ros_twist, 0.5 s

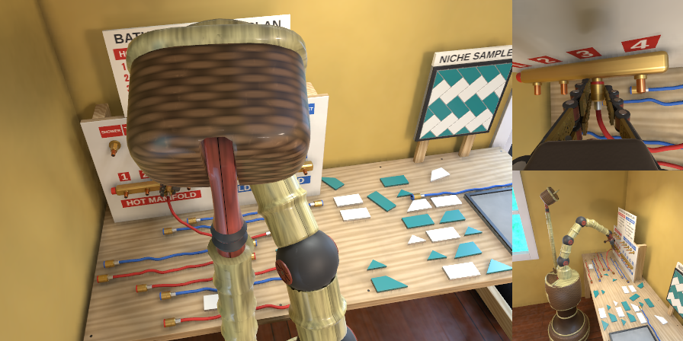R 744 184 174, 43 23 -87, -19 -92 -33, 22. Base. Camera -319 268 1057, 73 -27 -62, -37 -93 -3

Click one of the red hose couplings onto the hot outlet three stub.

twist: {linear: {x: 0.000, y: 0.000, z: 0.000}, angular: {x: 0.00, y: 0.00, z: 0.00}}
gripper: {position: 0.038}
cmd_vel: {linear: {x: 0.000, y: 0.000}, angular: {z: 0.000}}
